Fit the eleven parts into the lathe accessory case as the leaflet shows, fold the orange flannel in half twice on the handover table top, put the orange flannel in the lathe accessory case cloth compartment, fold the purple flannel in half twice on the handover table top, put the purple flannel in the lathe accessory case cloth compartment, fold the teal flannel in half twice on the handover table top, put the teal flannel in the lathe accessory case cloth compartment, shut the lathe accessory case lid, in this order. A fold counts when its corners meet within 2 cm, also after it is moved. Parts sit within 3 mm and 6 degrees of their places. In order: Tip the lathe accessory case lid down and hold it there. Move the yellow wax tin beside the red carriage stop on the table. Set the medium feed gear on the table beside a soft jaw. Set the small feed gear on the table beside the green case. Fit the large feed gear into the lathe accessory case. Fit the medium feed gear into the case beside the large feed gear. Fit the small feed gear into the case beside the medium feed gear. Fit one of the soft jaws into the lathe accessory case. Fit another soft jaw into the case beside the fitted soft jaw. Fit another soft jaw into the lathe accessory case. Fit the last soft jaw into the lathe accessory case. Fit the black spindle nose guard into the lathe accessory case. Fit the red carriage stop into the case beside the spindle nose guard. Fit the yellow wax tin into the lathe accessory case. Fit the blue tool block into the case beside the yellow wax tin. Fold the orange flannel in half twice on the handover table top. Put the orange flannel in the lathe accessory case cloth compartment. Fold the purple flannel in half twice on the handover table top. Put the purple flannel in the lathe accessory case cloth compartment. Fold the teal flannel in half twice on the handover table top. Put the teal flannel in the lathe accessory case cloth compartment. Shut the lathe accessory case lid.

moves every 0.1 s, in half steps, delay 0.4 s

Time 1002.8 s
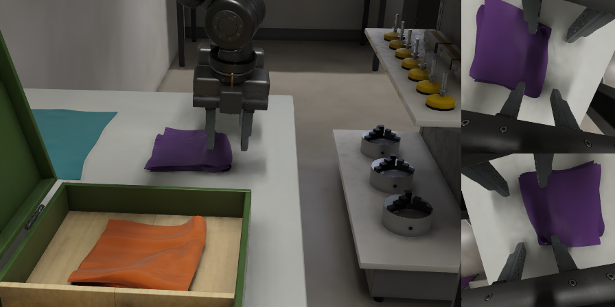C526 R496598478495599484400494498042e517509545 L497598456494599516600505502042e463507400

R498512499 L501514498
R500512500 L500510500
R501510498 L500508500
R501506498500500500495 L500504500500500500494
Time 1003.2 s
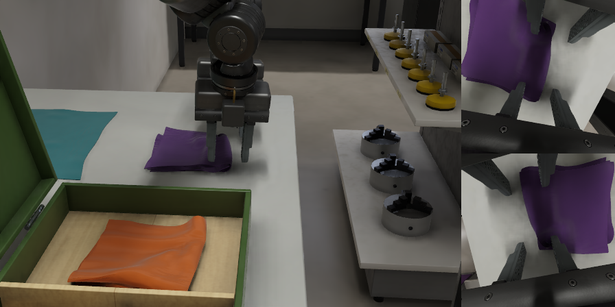C526 R496603478496599484400495494042e518511544 L497603455494599515600505506042e465510399

R498502499 L498504499e499494506
R496502500500500500494 L496504500500500500489e498494503
R494502501 L493504500
R494502501499500497495 L493504500499500497495
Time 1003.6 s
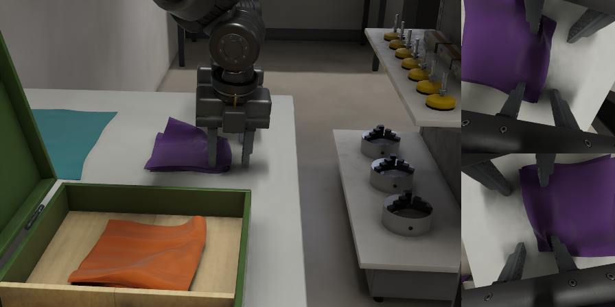C526 R496605478495599484400494494042e518512543 L497605455494599515600505506042e466511399

R493502500 L493504500
R493502500500500500495 L493504500500500500493
R492502502 L491504499
R494502501500500500493 L493504500501500498495
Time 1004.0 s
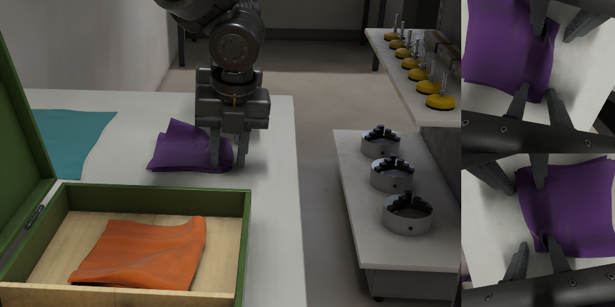C526 R496605478495599484400494494032e518512543 L497605455493599515600506506031e466510399

R492502502 L491504499
R493502500501500498495 L491506499500500500493
R491502499 L491506499
R490504501500500500495 L489506498500500500496
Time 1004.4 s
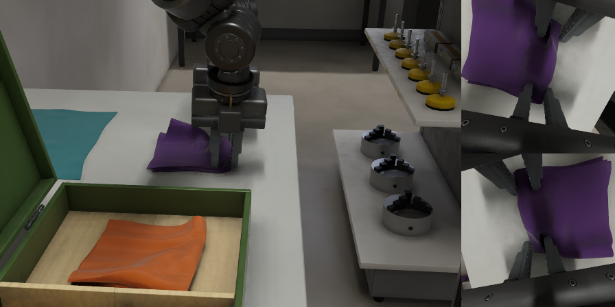C526 R495605478495599484400494494022e518512542 L496605455493599515600506506020e465510399

R490502501 L489506498
R492504502 L489508498
hold
hold
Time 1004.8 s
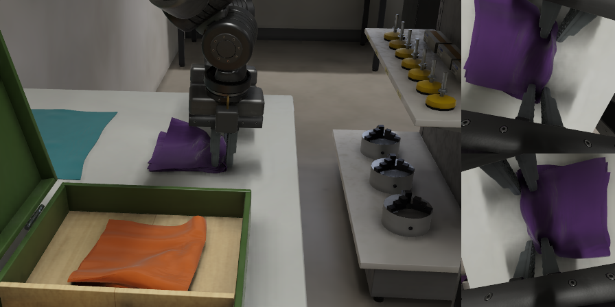C526 R493605477496599484400495494012e517512541 L495605455494599516600505506011e465509398

hold
hold
hold
hold
